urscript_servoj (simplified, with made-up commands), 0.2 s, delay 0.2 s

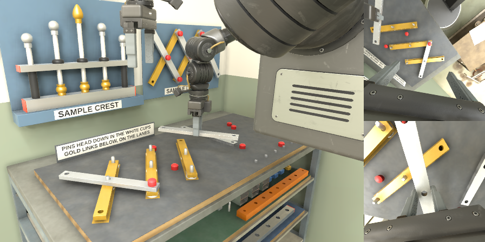R joints 94 20 -116 93 -65 3 -44, 536 -174 110, 0 0 -100, 45 -89 0, 30. L joints 139 9 -129 108 -47 38 -142, 483 108 377, 0 0 -100, -54 84 0, 110. Torso joints 874. Camera -56 524 433, 66 -69 -30, -72 -70 1
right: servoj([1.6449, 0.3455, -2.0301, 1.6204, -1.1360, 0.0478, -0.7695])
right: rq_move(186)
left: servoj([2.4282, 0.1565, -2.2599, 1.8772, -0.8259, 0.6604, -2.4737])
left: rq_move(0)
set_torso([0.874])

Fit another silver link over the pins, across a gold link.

right: servoj([1.5867, 0.2057, -2.0256, 1.5189, -1.1172, 0.0342, -0.7996])
right: rq_move(253)
left: servoj([2.4285, 0.1543, -2.2578, 1.8774, -0.8259, 0.6605, -2.4708])
